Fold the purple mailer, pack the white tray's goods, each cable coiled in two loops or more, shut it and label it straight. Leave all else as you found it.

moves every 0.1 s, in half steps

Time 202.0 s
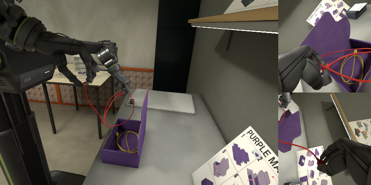C524 R469533339543589484576474559012t512526604i517550605m504549606r489544602l477546592e369521298 L480585427500600500412500547004t515473590i515452592m505462553r492465548l482466544e449543515

R552462558487486489500 L528574500500482500500e509506481
R554460560485486489500 L528578500500482500500e507524481
R551460562487484489500t500514496 L528578500500480500500e508532477
R551458562487484489500 L528578498500480498500
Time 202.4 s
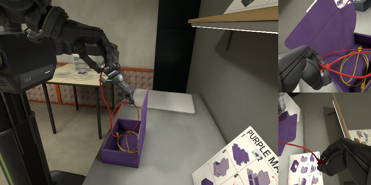C524 R478527348549585481570475567012t512526604i517550605m504549606r489544602l477546592e379514301 L485598427499600500407499538004t515473590i515452592m505462553r492465548l482466544e450545511

R552460560487484487500 L528578498500480498500
R550462560487484487500 L528578498498482498500
R546468560485486487500 L524578498498482500500
R536476555485486489500 L518578495
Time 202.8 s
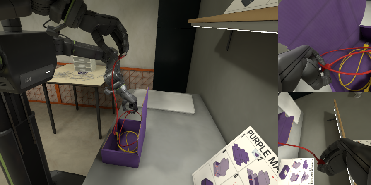C524 R487521357555581479562476574012t512525604i517550605m504549606r489544602l477546592e389508305 L490611426500600500404500528004t515473590i515452592m505462553r492465548l482466544e451552507

R526486552485486489500 L511576493500490500500
R516496547487488489500 L505574490e500536472
R511504545487488487500 L501572488500496498500
R507512543487488487500e519490513 L499572490
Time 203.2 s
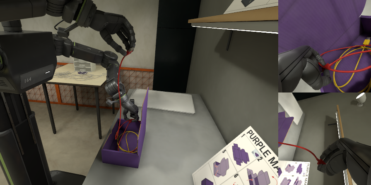C524 R490520364562575477556479580012t512525604i517550605m504549606r489544602l477546592e394506309 L491623425499600500403499525004t515473590i515452592m505462553r492465548l482466544e450558503

R503518540487488487500 L499572492e490546477
R501524538487488489500 L496572494
R497530536487488487500 L496570494
R493536534487488487500 L496566496
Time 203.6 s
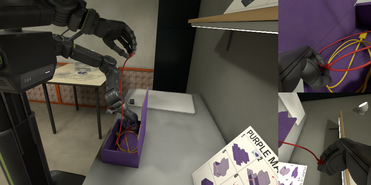C524 R491524370568569476549481585012t512525604i517550605m504549606r489544602l477546592e396505310 L491634423500600500403500524004t515473590i515452592m505462553r492465548l482466544e449565499

R490540531489488487500 L496562496500506500500
R488544529489488487500 L490546497500524500500
R484548527489488487500 L486530499500544500500e497496514
R480550527489486487500 L482516501500560498500e502480520
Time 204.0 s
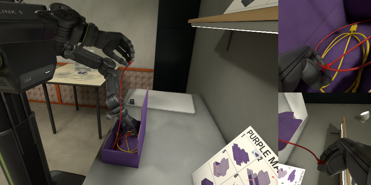C524 R490532374574562476542484589012t512525604i517550605m504549606r489544602l477546592e398508309 L489642423500600500408499538004t515473590i515452592m505462553r492465548l482466544e447569499

R476552526491486487500 L480508500498568500500e508468521
R476554524491486487500 L478504500498572500500e513462517
R476556522491486487500 L478502498500574500500e517454509
R478558520491486487500 L476502498500574500500e525446494
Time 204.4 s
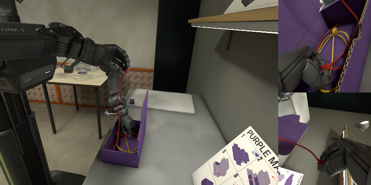C524 R487540378580556479534486593012t512525604i517550605m504549606r489544602l477546592e398513307 L486643422500600500430500571004t515473590i515452592m505462553r492465548l482466544e449563502

R483562519491484489500 L478502498500570500500
R493570516491484489500 L486500501498550500500
R501578514493482491500 L492498501
R511586513495482492500
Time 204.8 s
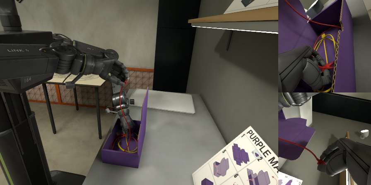C524 R486551381585550484525489596012t512525604i517550605m504549606r489544602l477546592e399521306 L484643422501600500450501587004t515473590i515452592m505462553r492465548l482466544e452556500

R517590513497480492500 L496498502500504502500
R522594524497480492500
R525594536497480492500
R526592558499478492500
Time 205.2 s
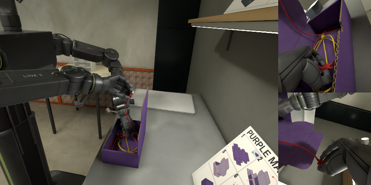C524 R490566385589546493514489599012t512525604i517550605m504549606r489544602l477546592e403531307 L484643422500600500451500587004t515473590i515452592m505462553r492465548l482466544e453554500

R528590576501478490500t502515496i500493498
R529588588501478490500
R527584588501480490500
R519560566500486494500
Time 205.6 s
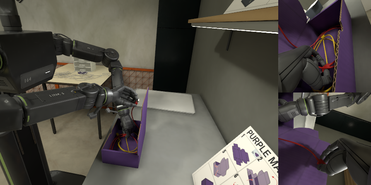C524 R496580398591541503501489599011t512526605i518551605m504549606r489544602l477546592e412545314 L484643422500600500451500587004t515473590i515452592m505462553r492465548l482466544e453554499

hold
R501512516500496498500
hold
hold
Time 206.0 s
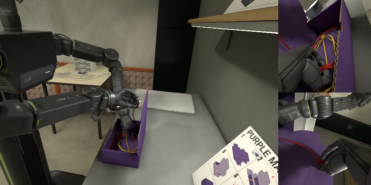C524 R496583402591540506499489599011t512526605i518551605m504549606r489544602l477546592e414550317 L484643422500600500451500587004t515473590i515452592m505462553r492465548l482466544e453554500

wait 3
R498498500
R498498498
hold
hold
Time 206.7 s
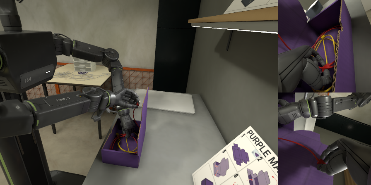C524 R497583401591540506499489599011t512526605i518551605m504549606r489544602l477546592e414550317 L484643422500600500451500587004t515473590i515452592m505462553r492465548l482466544e453554499

hold
L498504500
Rt500514495i499492497 L498508500r500499500l500499499
Lt500499499i500501499m500500502r500500501l500500501
L498504500t499506501i499490500m500500505r500501503l500500503
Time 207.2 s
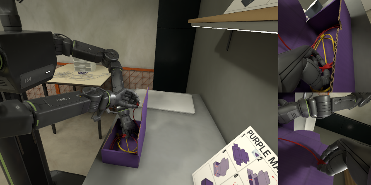C524 R497583401591540506499489599011t512526604i517550605m504549606r489544602l477546592e414550317 L484644422500600500451500587004t515474590i515451592m505462554r492465548l482466544e453555499

R498498502 Lt497513501i498483500m500501509r500501506l500501504
Lt498513501i498484500m500501507
hold
Lt500504499m500500502r500500503l501501503
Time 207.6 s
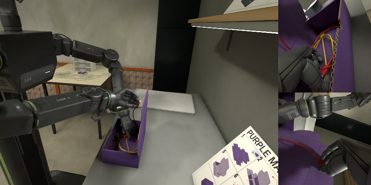C524 R497583401591540506499489599011t512526604i517550605m504549606r489544602l477546592e414550317 L484645422500600500451500587025t513487591i513434592m505464562r492466554l482466547e453555499

R498498500
hold
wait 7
L496492502
L498460500
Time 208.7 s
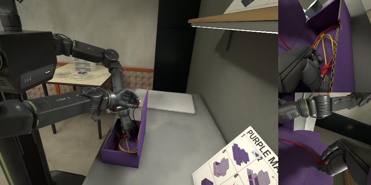C524 R497582401591540506499489599011t512526604i517550605m504549606r489544602l477546592e414550317 L484644422500600500451500587027t513488590i513433592m505463562r492466556l482467550e453555499

L500424498
L500396496
L496384502
L480392527496498498500
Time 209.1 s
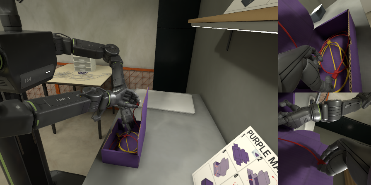C524 R497582401591540506499489599011t512526604i517550605m504549606r489544602l477546592e414550317 L484631422500600500451500587027t513488590i513433592m505463563r492466556l482467550e454546503

R498504504 L463406559492494495500
R500528522497504508500e522502522 L447420590488490493500
R505558544495506518500e541508543 L435428611487488491500
R507580561494510524500e555510562 L430434623485488491500
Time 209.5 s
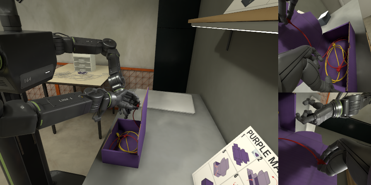C524 R497586404590544504501490599011t512526604i517550605m504549606r489544602l477546592e417550320 L478617433504600495448506585027t513488590i513433592m505463563r492466556l482467550e445541520

R507592567492510527500e559514573 L430436627485488491500
R499596568494514532500 L444434626492486495500
R487594567497518534500 L460430625500484502500
R475592568499524536500 L487424621511482511500
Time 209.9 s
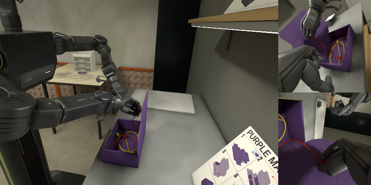C524 R498602414582558496509494599011t512526604i517550605m504549606r489544602l477546592e425554331 L470606454508599490442513580027t513488590i513433592m505463563r492466556l482467550e425537541

R465590566503530538500 L505424613519482517500
R456586557505538540500 L510442581517486517500
R449582540509548543500 L507466545
R440576522515558545500e496558548 L503484518506498506500
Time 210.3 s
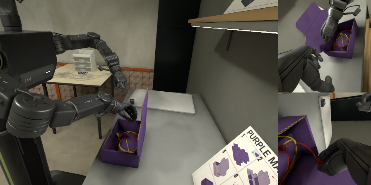C524 R491617424565574484529495595011t512526604i517550605m504549606r489544602l477546592e429562342 L471597469501600498434502576027t513488590i513433592m505463563r492466556l482467550e415533547

R436572501519566544500
R441566480525572538500
R449560460530576528500t501514496i500493498r500499499
R458554441535580517500
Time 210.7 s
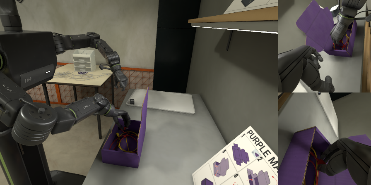C524 R482628422539589475564494577011t512526604i517550605m504549606r489544602l477546592e425573346 L471596470500600500434500576027t513488590i513433592m505463563r492466556l482467550e415533547

R465546433535578509500e440564475
R476532446528558504500
R486518469
hold
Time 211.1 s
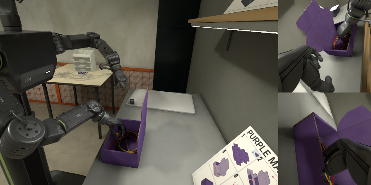C524 R477634413526594478586487549012t512526604i517550605m504549606r489543602l477546592e417581342 L471596470500600500434500576027t513488590i513433592m505463563r492466556l482467550e415533547

hold
hold
hold
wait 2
L496498496
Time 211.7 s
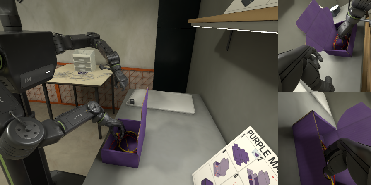C524 R477635413526594479587487548012t512526604i517550605m504549606r489543602l477546592e416581342 L471596470500600500434500576027t513488590i513433592m505463563r492466556l482467550e415533547

hold
hold
hold
hold
R500504476507488511500
